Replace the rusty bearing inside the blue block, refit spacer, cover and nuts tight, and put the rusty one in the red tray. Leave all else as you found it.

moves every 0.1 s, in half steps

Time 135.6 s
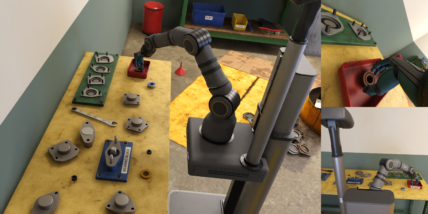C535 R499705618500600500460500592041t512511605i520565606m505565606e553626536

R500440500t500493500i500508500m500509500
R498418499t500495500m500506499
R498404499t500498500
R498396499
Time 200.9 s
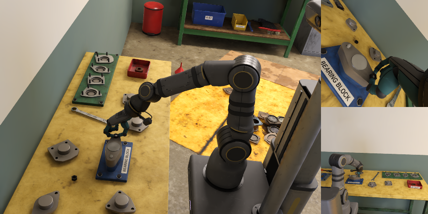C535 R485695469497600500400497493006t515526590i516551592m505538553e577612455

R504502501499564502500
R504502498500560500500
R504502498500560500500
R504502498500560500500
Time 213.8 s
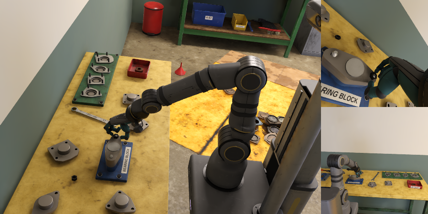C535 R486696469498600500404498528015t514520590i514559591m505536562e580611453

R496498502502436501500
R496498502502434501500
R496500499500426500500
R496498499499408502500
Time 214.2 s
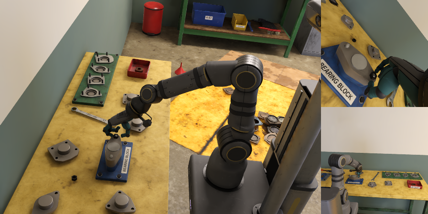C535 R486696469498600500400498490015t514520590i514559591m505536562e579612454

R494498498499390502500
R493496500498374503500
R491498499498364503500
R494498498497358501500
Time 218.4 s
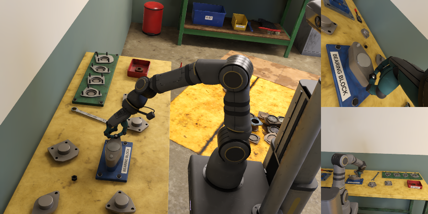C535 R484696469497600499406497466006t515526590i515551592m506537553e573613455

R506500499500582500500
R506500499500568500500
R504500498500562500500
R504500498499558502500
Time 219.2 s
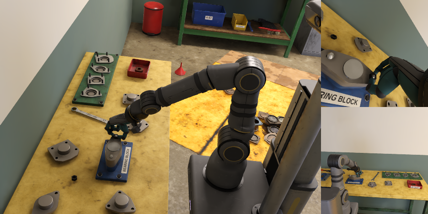C535 R485696469497600501407497538006t515526590i515551592m506537553e579612452

R502500497502588501500
R502500497502608501500
R501500496502624501500
R501500496502632501500
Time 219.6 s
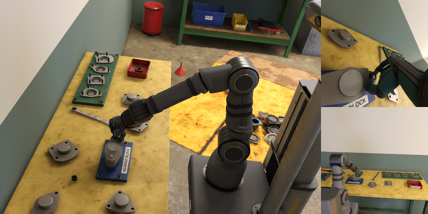C535 R485696469498600502438497579006t515526590i515551592m506537553e572613452

R501500496502636501500
R501500496501636498500
R501500496501610498500
R501500496501568498500
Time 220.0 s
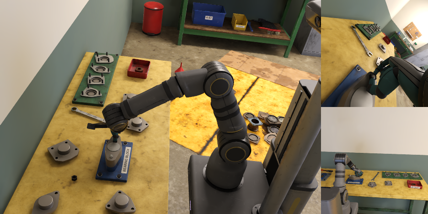C535 R486696469500600503517497598006t514526590i515551592m506537553e555619452

hold
hold
hold
Rt502515492
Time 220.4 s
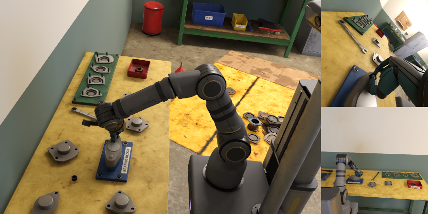C535 R486696469501600504530496595006t514526590i515551592m506537553e552620452

Rt501507497i502492496
R499498497t500499500i500499500
R499496497500498500500i500501500
R498496499500490500500t500498500i499502500
R500496500500456500500t500497500i500502500
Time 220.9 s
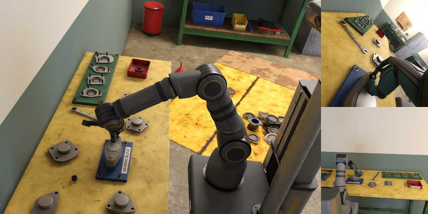C535 R486696468501600503527496596008t514524590i515554593m506537553e552620452

R501498503500416500500t500496500i500503499
R501498503500386500500t500496500i499506499m500499504
R501500503500372500500m500500505
R501502503500370500500i499503500m500500505
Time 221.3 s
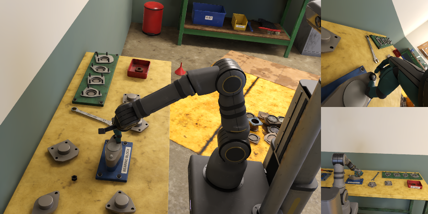C535 R485696469499600503466497594015t513520590i514559592m506537557e565615452

R501502503500376500500m500500505
R501500503500412500500m500500504
R499498502502452501500
Rm500500502
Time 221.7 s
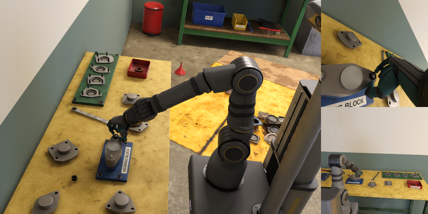C535 R486696469498600503428496569015t513520590i514559592m506537561e576612452

hold
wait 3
R497502501498500499500
hold
hold
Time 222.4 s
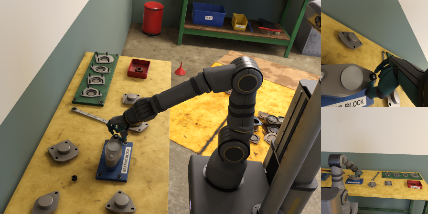C535 R485696469497600503426496567015t513520590i514559592m506537563e576612452

hold
hold
Rt501505500i501495500
hold
Ri501494500
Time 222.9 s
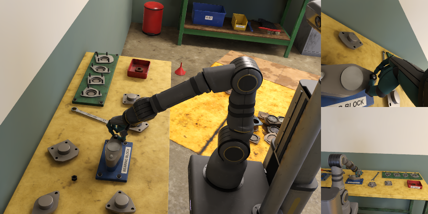C535 R485696469498600502426497568010t514524590i515555592m506537563e576612452

Ri500500499
hold
Rt500501500
Rt500502500
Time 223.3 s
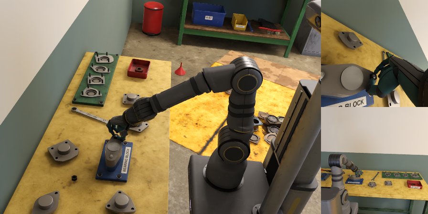C535 R485696469498600502426497568008t514525590i515556591m506537563e576612452

Rt500503500
Rt500502499i500497499
Rt501512494i502488495m500500498
Rt503520488i504481489m500500497
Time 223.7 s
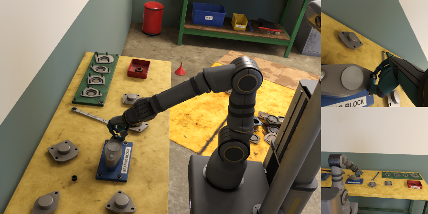C535 R485696469498600502426497568005t514527590i515553590m506537562e576612452

R499500502t503522486i504481488
R499500502500510500500t504523485i505480487m500500497
R499502502500528500500
R499502502500544500500m500500497
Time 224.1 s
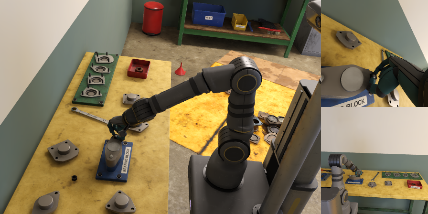C535 R485696469498600503432497573004t514528590i515553591m506537558e576612452

R499502502500552500500i505479486
R499502502500554500500
R499502502500554500500m500500497
R499502502500552500500
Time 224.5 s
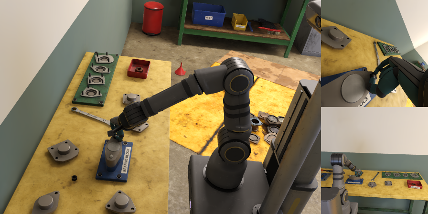C535 R486696469498600503457497590004t514528591i515553591m506537555e570613452

R499502502500552500500
R499502502500550500500
R499502502500550500500m500501499
R502502501500548500500
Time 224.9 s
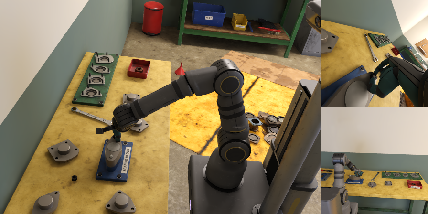C535 R485696468499600503480497598005t513528591i515553591m506537554e563615452

R502502501500546500500
R502502501500544500500
R502502501500544500500
R502502501500544500500
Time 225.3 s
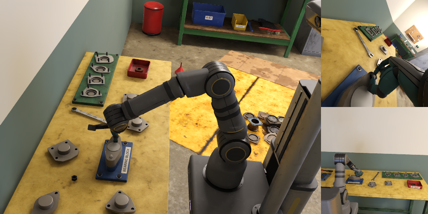C535 R485696468500600504505496600005t513528591i515553591m506538553e557618452

R502502501500542500500
R502502501500536500500
hold
hold
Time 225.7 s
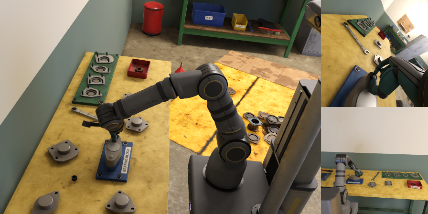C535 R485696468500600504525496597005t510528591i515553591m506538553e553620451

R504502501
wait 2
Rt505513493i502488494
Rt499500500i500499500
Rt500499500i500501500
R502502501498500499500t499498500i499502500
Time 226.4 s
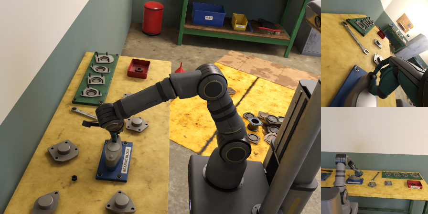C535 R485696468501600504526496596006t510527591i516554591m506538553e553620451

R502500501t500497500i499503500
Rt500496500i500503500
R500496500500500500500t501491501i499506500m500499503
Rt502493500i499504500m500499506
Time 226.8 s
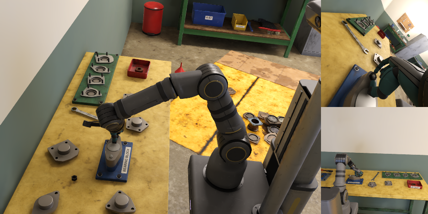C535 R486696468501600503526497597013t510522591i515558591m506537554e553620451

R499496502500502500500t503496500m500499506
R499498502m500500505
Rt502500500m500500504
hold
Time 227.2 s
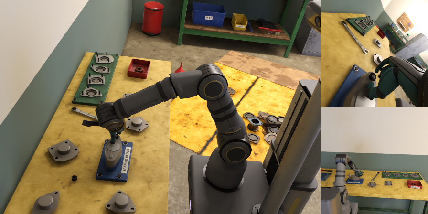C535 R486696468501600503527497596017t513518591i514560591m506536561e553620451

hold
R500488500
R500476500500496500500
R501462503500476500500
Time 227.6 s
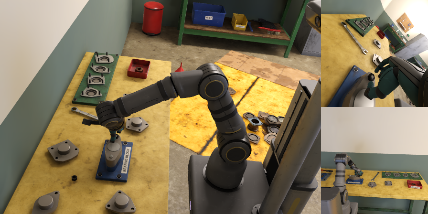C535 R485693468501600503526497597017t514518591i514560591m506536562e553620451

R501458503500452500500
R501464503500424500500
R501474503500402500500
R499486504500390500500
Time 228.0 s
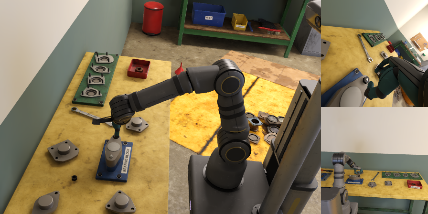C535 R485688468500600503491497600017t514518591i514560591m506536562e564615451

R499494504500384500500
R499498504500384500500
R499500502500384500500
R499500502499392502500
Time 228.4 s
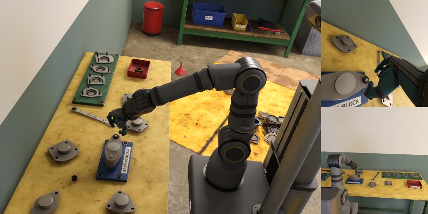C535 R486688469499600502426498567017t514518591i514560591m506536562e579612451

R496498502499402502500
R496498502501410503500
R496498502501416503500
R497498505502418501500
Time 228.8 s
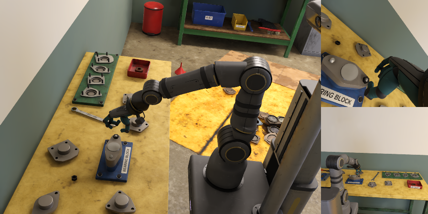C535 R485688469497600500403497522017t514518591i514560591m506536562e584612453

R496498502500416500500
R494500501500408500500
R492498497499400502500
R488496492499392504500
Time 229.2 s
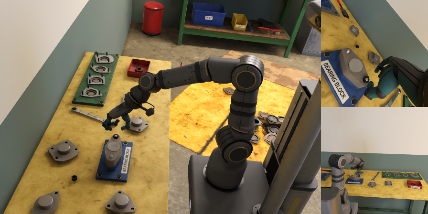C535 R485688469498600499404498472017t514518591i514560591m506536562e579612455

R478496479499394504500
R454498446499416504500
R428500413499444502500
R408500385
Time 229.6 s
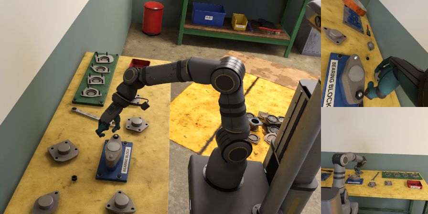C535 R479687462497600498425496434017t514518591i514560591m506536562e565615454

R400502375500486500500
R398504371500490500500
R403514377499484502500
R419544397499466502500
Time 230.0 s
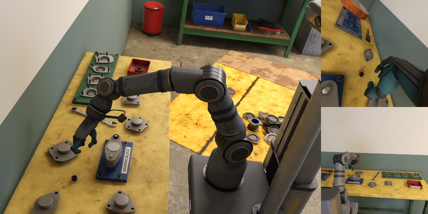C535 R461689439498600498432497426017t514518591i514560591m506536562e553620449

R439572425499448502500
R465588458499438502500e408572498
R483584482497440501500
R495566497499454502500
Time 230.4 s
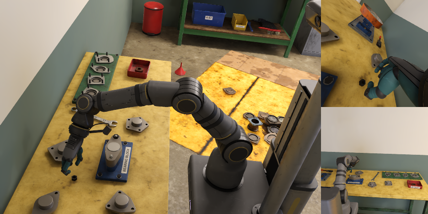C535 R455702432499600497460497408017t514518591i514560591m506536562e538631448

R499546502499468502500
hold
hold
R500502500500498500500
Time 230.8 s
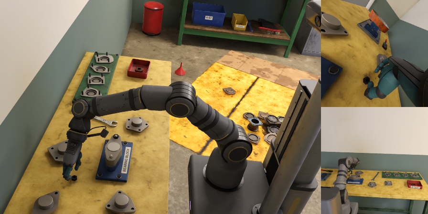C535 R454706432498600497470496405017t514518591i514560591m506536562e534636449

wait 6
R501498503
hold
hold
R502498501
hold
hold
hold
R499506502500494500500
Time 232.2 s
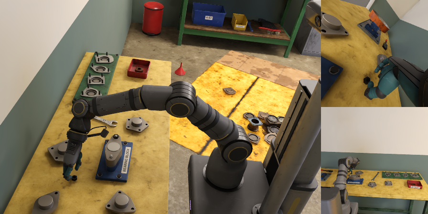C535 R455706432499600497470496405017t514518591i514560591m506536562e534636449

R499514504500488500500
R499524504500486500500
R499528504
R501528503
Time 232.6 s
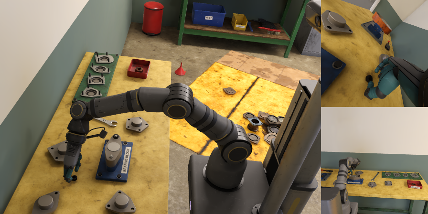C535 R455710432499600497476497403017t514518591i514560591m506536562e532638450

R502524501
hold
R500508500
R499502502
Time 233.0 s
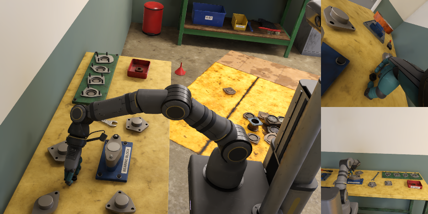C535 R455713432499600497476496403017t514518591i514560591m506536562e531639450

hold
hold
Rt500503500i500497500
Rt501505500i500495500
hold
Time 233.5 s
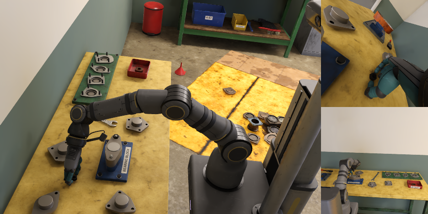C535 R455713432499600497476497403014t514521591i514558591m506536562e531639450

Ri500495500
Rt500502500i500495500
Ri501495500
Rt500502500i501495500
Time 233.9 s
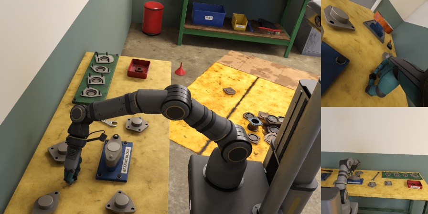C535 R455713432499600497476497403008t515524591i515552592m506536562e531639450

Rt500501500i500499500
Rt500502498i500497498m500500499
Rt501506497i501494496m500500497
R500498500t501508496i502492495
